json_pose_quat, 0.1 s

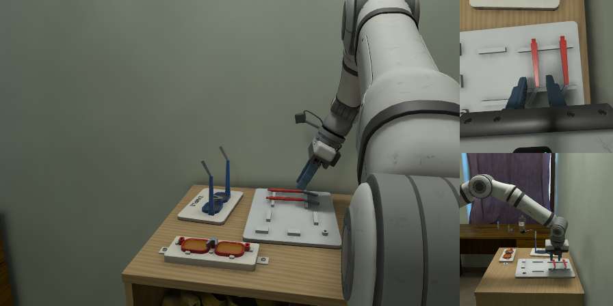R 623 -401 969, 30 34 -89, 75 -66 0, 30. Base. Camera -61 241 1310, 82 -51 -27, -53 -85 0
{"arm": {"position": [0.623, -0.401, 0.969], "rotation": [0.097, -0.886, -0.401, -0.212], "gripper": 0.030}, "base": [0.000, 0.000, 0.000]}

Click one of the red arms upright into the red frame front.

{"arm": {"position": [0.622, -0.401, 0.969], "rotation": [0.095, -0.886, -0.402, -0.213]}}
